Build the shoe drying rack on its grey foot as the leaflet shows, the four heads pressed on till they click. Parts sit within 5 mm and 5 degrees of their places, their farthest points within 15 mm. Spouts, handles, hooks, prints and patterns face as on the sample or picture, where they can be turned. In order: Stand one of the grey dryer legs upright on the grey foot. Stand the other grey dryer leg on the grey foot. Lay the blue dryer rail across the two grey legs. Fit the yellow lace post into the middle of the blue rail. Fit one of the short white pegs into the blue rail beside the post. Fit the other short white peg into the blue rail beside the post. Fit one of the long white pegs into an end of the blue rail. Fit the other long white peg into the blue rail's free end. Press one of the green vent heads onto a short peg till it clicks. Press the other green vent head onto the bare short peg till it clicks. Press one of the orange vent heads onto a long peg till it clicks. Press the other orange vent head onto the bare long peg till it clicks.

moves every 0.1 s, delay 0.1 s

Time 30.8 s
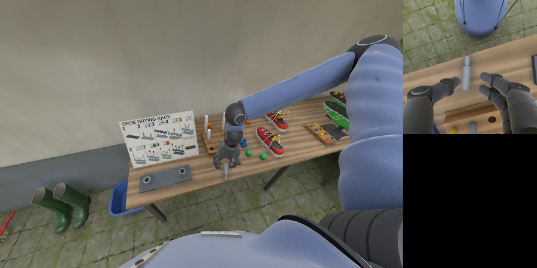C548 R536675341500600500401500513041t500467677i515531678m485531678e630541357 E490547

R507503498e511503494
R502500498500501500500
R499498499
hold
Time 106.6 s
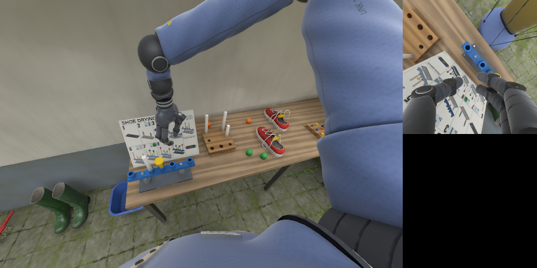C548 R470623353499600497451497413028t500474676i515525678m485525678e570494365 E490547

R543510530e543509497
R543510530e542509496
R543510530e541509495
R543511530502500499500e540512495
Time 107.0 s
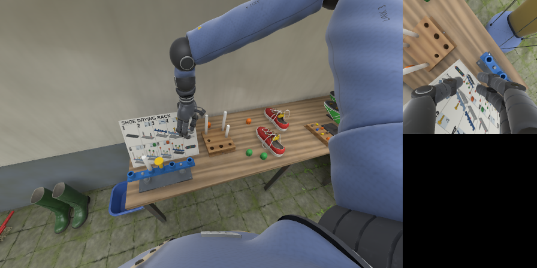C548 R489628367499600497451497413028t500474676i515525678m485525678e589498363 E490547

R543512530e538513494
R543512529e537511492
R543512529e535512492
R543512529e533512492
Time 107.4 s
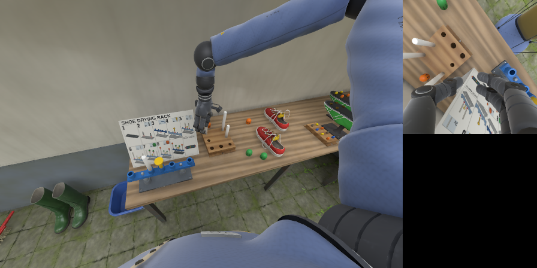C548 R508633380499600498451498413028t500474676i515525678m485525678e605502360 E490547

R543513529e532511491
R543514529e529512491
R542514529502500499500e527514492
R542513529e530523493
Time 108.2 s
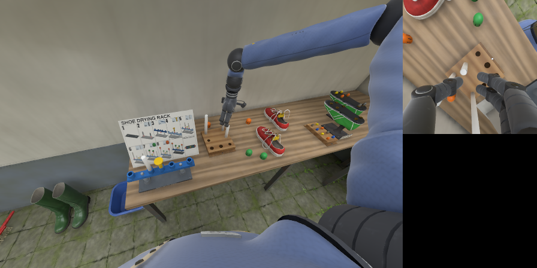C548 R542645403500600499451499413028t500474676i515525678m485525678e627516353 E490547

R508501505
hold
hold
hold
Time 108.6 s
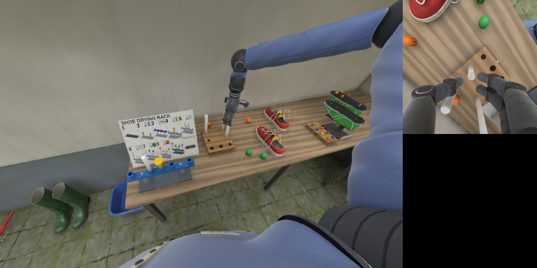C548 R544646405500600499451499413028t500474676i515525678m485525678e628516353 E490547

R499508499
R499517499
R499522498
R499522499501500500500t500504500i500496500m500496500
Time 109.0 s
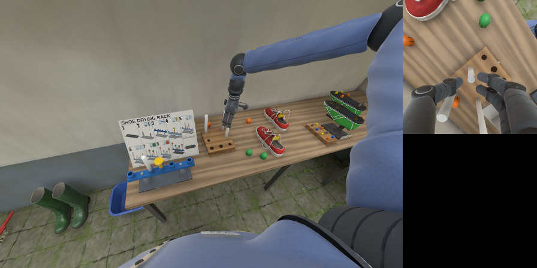C548 R544652405500600499451499413028t500474676i515525678m485525678e627520354 E490547

R499518498t500505500i500495500m500495500
R499512498i500495500m500495500
R499505499t500505500i500495500m500495500e502511502
R499501499t500505500i500495500m500495500
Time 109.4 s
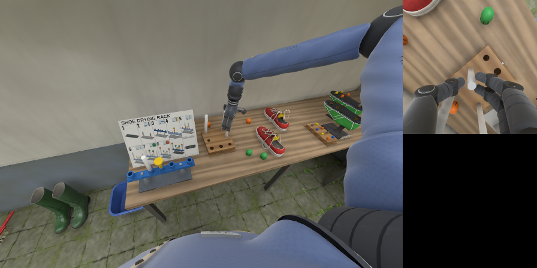C548 R544659405500600500451500413018t500479676i515520678m485520678e627525356 E490547

Rt500505500i500495500m500495500
Rt500505500i500495500m500495500
Rt500502500i500495500m500495500
Rt500507497i500494498m500494498
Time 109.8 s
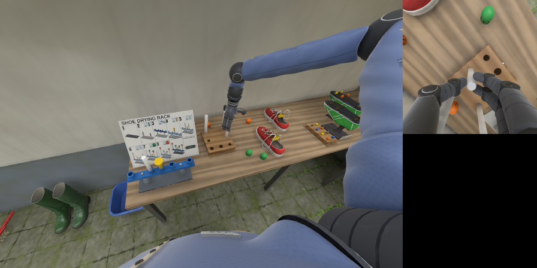C548 R544659405500600500451500413010t500483677i515515679m485515679e628525356 E490547

Rt500523489i500482492m500482492
Rt500537477i500471484m500471484
Rt500540473i500468482m500468482
Rt500539474i500468482m500467482
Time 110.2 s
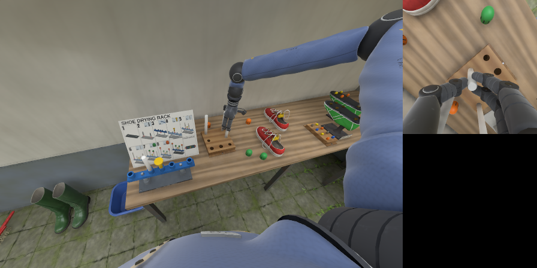C548 R544659405500600500451500413004t500487675i515513677m485513677e628525356 E490547

Ri500468483
Rt500538475
hold
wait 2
R499487499
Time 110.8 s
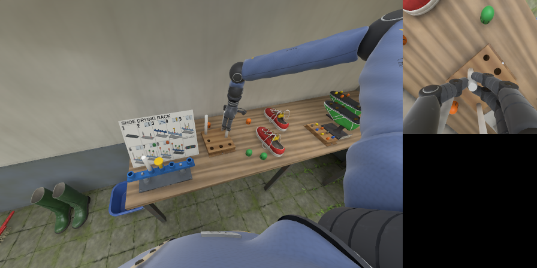C548 R544659405500600500451500413003t500487675i515512677m485513677e628525356 E490547

R499475499
R496463496
R491458492e499479494
R480458483e493478497
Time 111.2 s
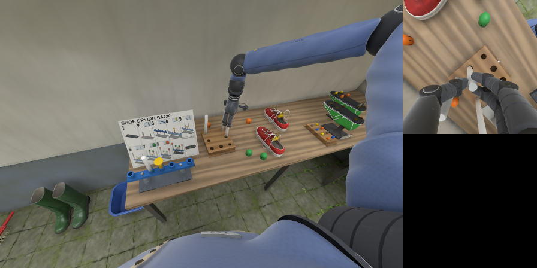C548 R542646404500600500451500413003t500487675i515512677m485513677e629518353 E490547

R470464475499500500500e490481500
R463471469e485485504
R460475467e481487507
R458480465499500500500e478490509
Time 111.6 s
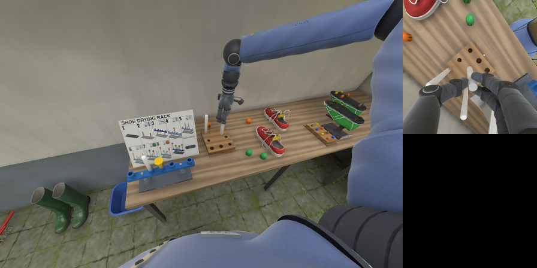C548 R528633392500600500451500413003t500487675i515512677m485513677e623510354 E490547

R458482465e477489509
R458484464498500501500e475490509
R457485464e473491509
R457488464e471492510
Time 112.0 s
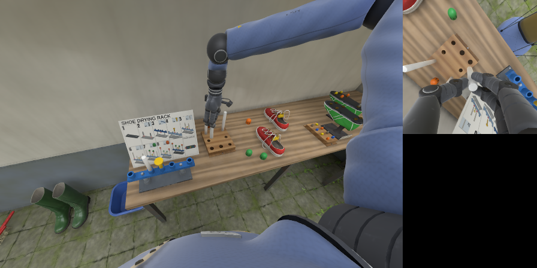C548 R511626377499600499451499413003t500487675i515512677m485513677e611504358 E490547

R457489464e468493511
R456489464e466494511
R457491463e465496511
R457491463498500501500e463495509
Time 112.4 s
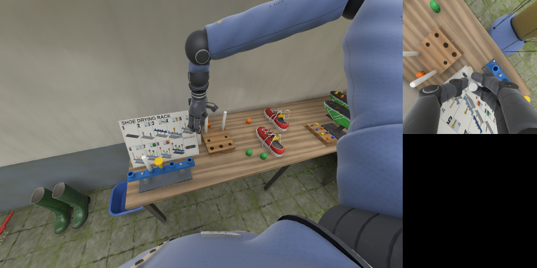C548 R493622362500600499451499413003t500487675i515512677m485513677e595500363 E490547

R456492463e461495509
R456494464e459496508
R457496464e458499508
R460498466499500501500e460500506
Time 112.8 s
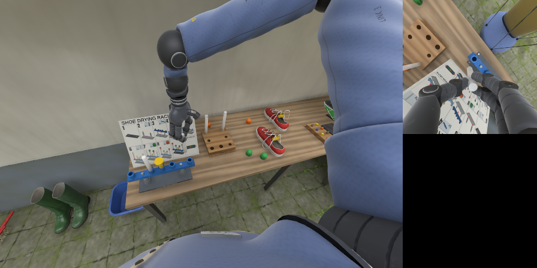C548 R474620347499600498451498413003t500487675i515512677m485513677e575497366 E490547

R464500470
R473503477
R482505484
R492504492
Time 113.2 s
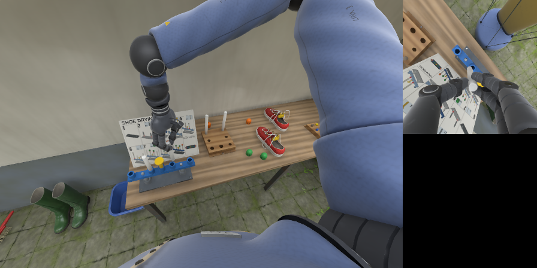C548 R463621337499600497451497413003t500487675i515512677m485513677e562498368 E490547

R497501497
Rt500537476m500467481
hold
hold
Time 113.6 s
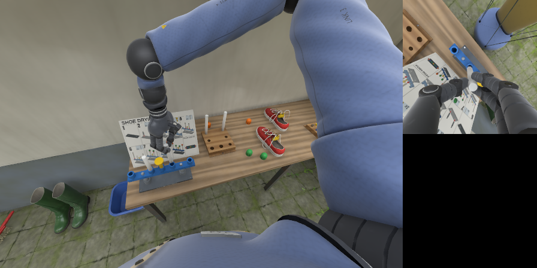C548 R462622337498600497451496413003t500487675i515512677m485513677e561499368 E490547

hold
hold
R499500498
hold
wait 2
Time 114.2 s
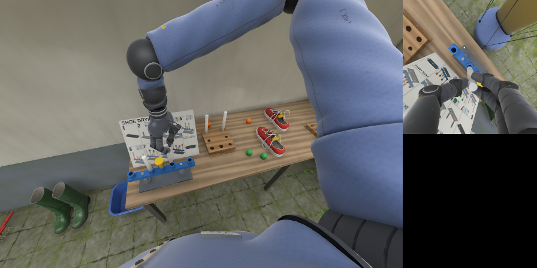C548 R462622337498600497451496413003t500487675i515512677m485513677e561499368 E490547

R500505499
R501511499499500501500
R501512499
R500510499
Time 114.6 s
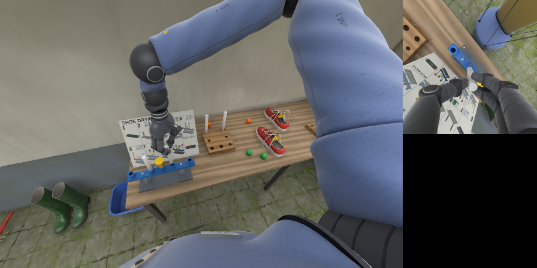C548 R462626337497600496451495413003t500487675i515512677m485513677e562502370 E490547

R499509498
R499509498
R499505499e500502501
Re501500500
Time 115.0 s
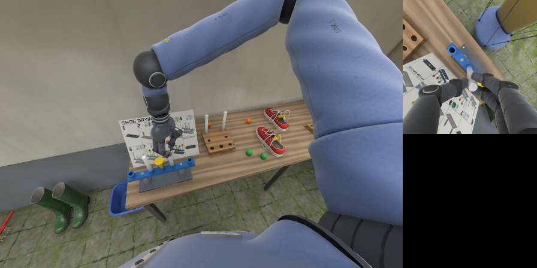C548 R462629337497600496451495413003t500487675i515512677m485513677e561504371 E490547

hold
hold
R499508499
R499514499
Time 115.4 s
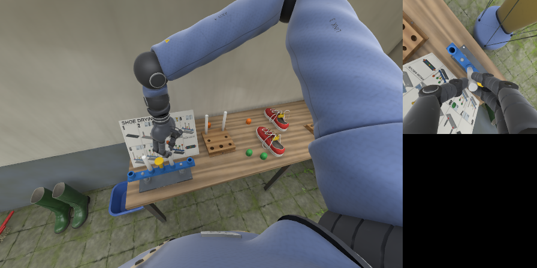C548 R462630337497600496451495413003t500487675i515512677m485513677e560505371 E490547

R500517498
R500516498
hold
R499505499
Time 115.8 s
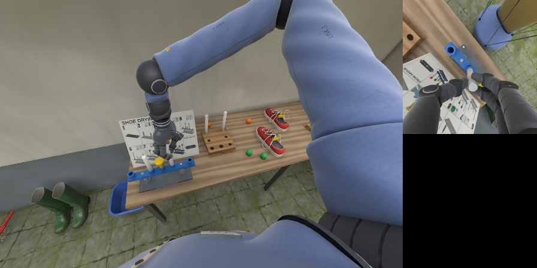C548 R462634337497600496451495413003t500487675i515512677m485513677e560508372 E490547

Rt500538475m500468483
hold
Rt500530483i500476488m500475488
R499501499t500511496i500491497m500491497
R499499499t500499500i500501500m500501500
Rt500498500i500502500m500502500
R499498498t500497500i500503500m500503500
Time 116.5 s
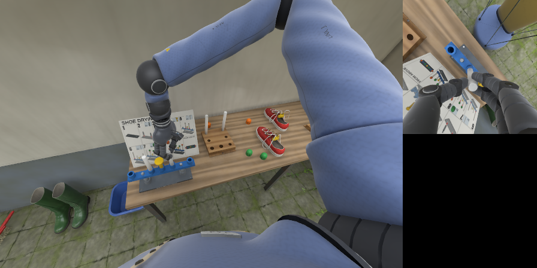C548 R462634337497600496451495413006t500486675i515514677m485515678e560508372 E490547

R499488498t500496500i500504500m500503500
R500478500t500490500i500510500m500508500
R503473504t500490501i500511500m500509500e512482492
R507475511t500493501i500510500m500508500
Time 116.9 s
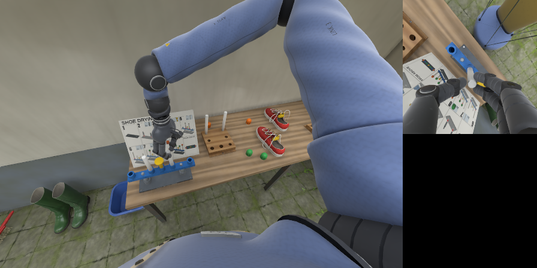C548 R463629337497600496451495413019t500479675i515520677m485521678e562503370 E490547

R515482525501500499500t500498501i500503501m500503500
R522490537
R526496545m500499500e536500496
R528500547501500499500
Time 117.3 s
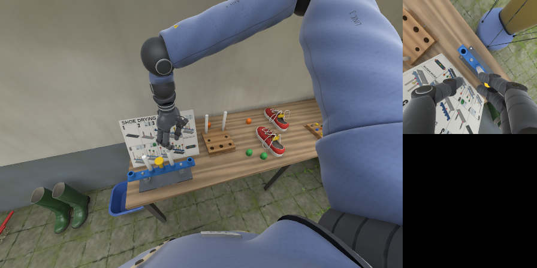C548 R470622350498600496451496413029t500474676i515526678m485526678e575500368 E490547

R528502547i500499500m500499500
R528504546
R528505546502500499500e526507497
R529506547e523505496
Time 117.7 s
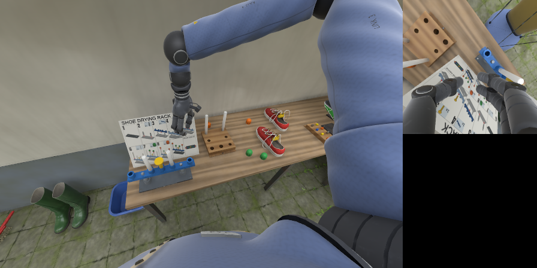C548 R482624370498600496451496413028t500474676i515525678m485525678e587503366 E490547

R529506547e519506497
R529506547502501499500e518507498
R528507547e515508499
R527508546502500499500e512508499
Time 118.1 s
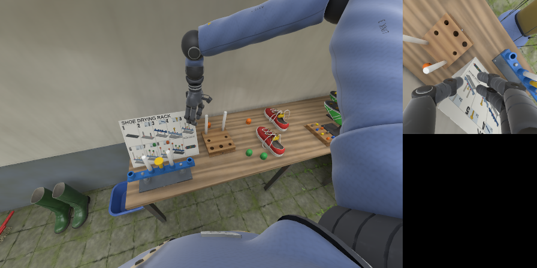C548 R495627391499600498451498413028t500474676i515525678m485525678e595505365 E490547

R525507543
R523506538502500499500
R518504529
R512503519
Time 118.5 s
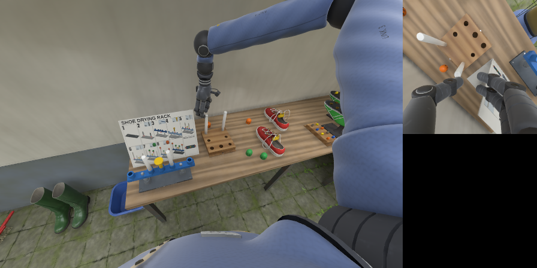C548 R506630409499600499451499413028t500474676i515525678m485525678e598508364 E490547

R505501509
hold
hold
hold
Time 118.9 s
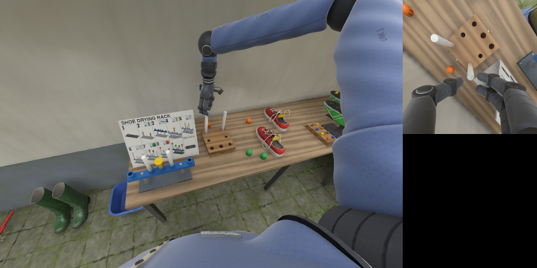C548 R508631413500600499451499413028t500474676i515525678m485525678e599508364 E490547

R499507499
R499516500
R500523500e496513506
R499523500t500504500i500496500m500496500
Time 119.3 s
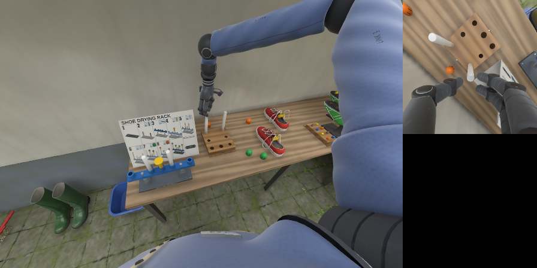C548 R508636413500600499451499413028t500474676i515525678m485525678e598511366 E490547

R499518499i500495500
R500512498t500505500i500495500m500496500
R500505498501500500500t500505500i500495500m500496500
Rt500504500i500495500m500496500
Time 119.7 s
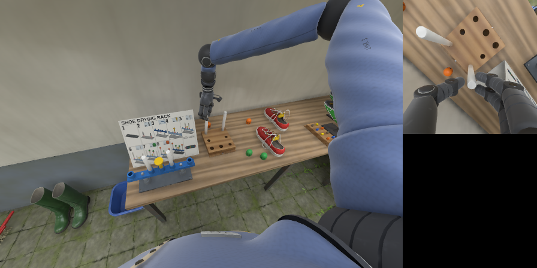C548 R509644413500600499451500413019t500479676i515520678m485521678e597515367 E490547

Rt500504500i500495500m500496500
Rt500504500i500495500m500496500
Rt500504500i500495500m500496500
Rt500499500i500494500m500500501
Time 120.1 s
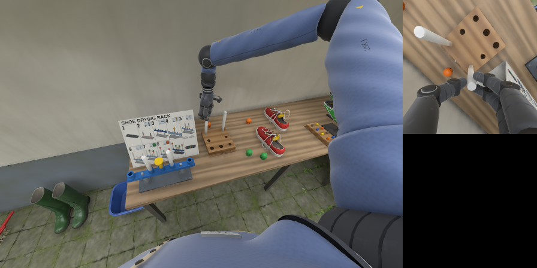C548 R509644413500600500451500413011t500483677i515515678m485517678e597515367 E490547

R499499499t500515494i500488495m500489496
Rt500530483i500477488m500476489
Rt500535479i500475486m500473486
Rt500528484i500481490m500476489
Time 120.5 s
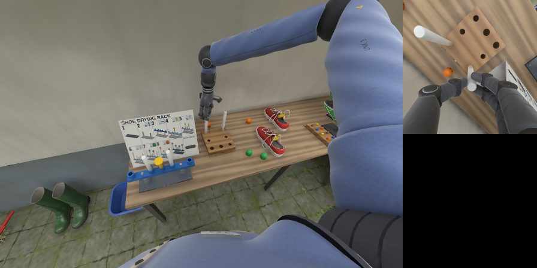C548 R508644413500600500451500413004t500486675i515510677m485515678e597515367 E490547

Rt500522489i500485493m500481492
Rt500507497i500495498m500493498
Rt500499500i500501500m500501500
Rt500498500i500502500m500502500
Rt500497500i500504500m500503500
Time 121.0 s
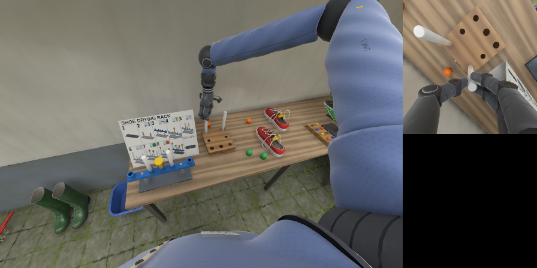C548 R508644413500600500451500413008t500484676i515511677m485518678e597515367 E490547

Rt500496500i500505500m500503500
Rt500493501i500511501m500506500
Rt500493501i500511501
Rt500496501i500507501m500502500
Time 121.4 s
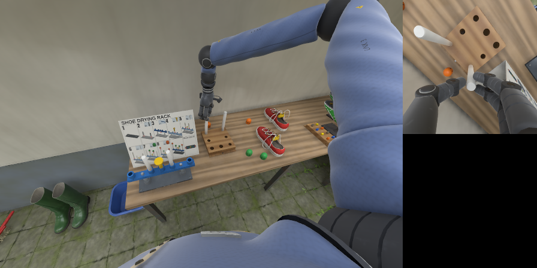C548 R508644413500600500451500413021t500478676i515520677m485523678e597515367 E490547

Rt500498500
hold
hold
hold
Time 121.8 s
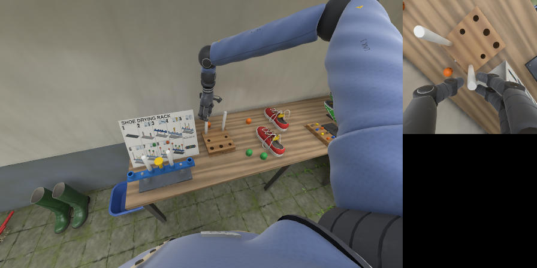C548 R508644413500600500451500413024t500476676i515523678m485523678e597515367 E490547

R499498499
R498498499t500504500i500496500m500496500
Rm500495500
R499499499t500504500i500495500m500495500
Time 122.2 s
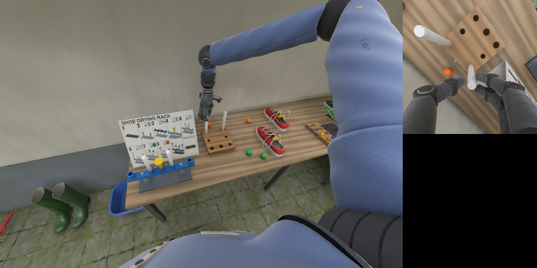C548 R508644413500600500451500413019t500479676i515521678m485520678e597515367 E490547

Rt500504500i500495500m500495500
Rt500504500i500495500m500495500
Rt500504500i500495500m500495500
Rt500499500i500499500m500495500
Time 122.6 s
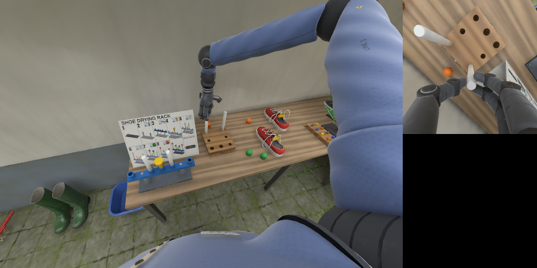C548 R508644413500600500451500413011t500482677i515516678m485515678e597515367 E490547

Rt500499500i500501500m500495500
Rm500494500
Rm500494500
Rt500513495i500489496m500491496
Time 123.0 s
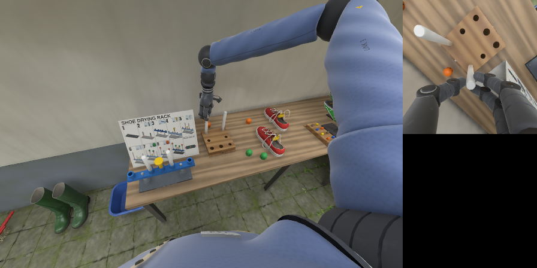C548 R508644413500600500451500413010t500481677i515517678m485510679e597515367 E490547

Rt500521490i500482493m500486492
Rt500523489i500481492m500485491
Rt500524488i500477490m500486493
Rt500527485i500473487
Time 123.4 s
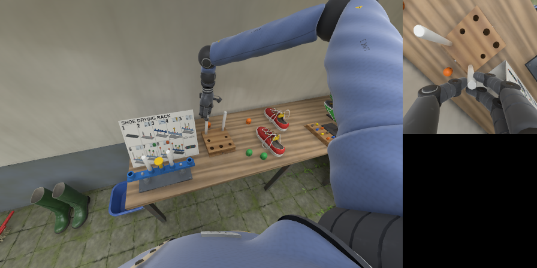C548 R508644413500600500451500413000t500486675i515516678m485499673e597515367 E490547

Ri500472487m500494497
Rt500527485i500471486
Rm500494498
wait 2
Rt500514494i500484494m500498499
Rt500501500i500499500m500500499
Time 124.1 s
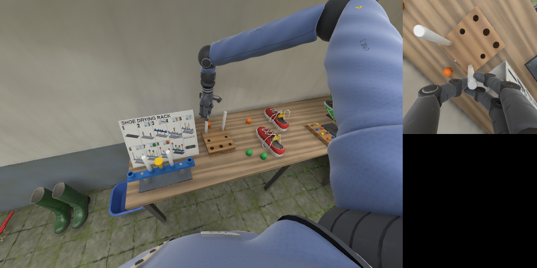C548 R508644413500600500451500413000t500486675i515517678m485498673e597515367 E490547

Rt500499500i500501500m500502500
Rt500497500i500502500m500503500
Rt500496499i500503499m500505500
Rt500492500i500505499m500515502
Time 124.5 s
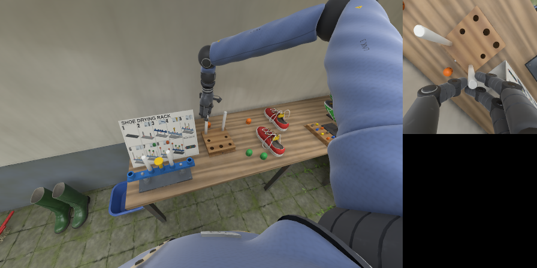C548 R508644413500600500451500413005t500483675i515520678m485500673e597515367 E490547

Rt500492501i500505500m500523504
Rt500495501i500503500
Ri500499500m500511503
hold
